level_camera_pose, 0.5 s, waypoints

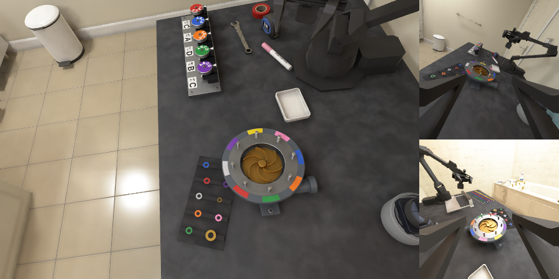R 126 373 441, -40 28 -87, -91 -1 41, 66. L 83 419 -37, -6 21 97, 93 -34 13, 66. Camera 1438, -10 87 49, 99 12 0
R532593360460528413409499541066 L521605241494521597593466513066

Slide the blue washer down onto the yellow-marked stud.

R521600352483556419424440475063
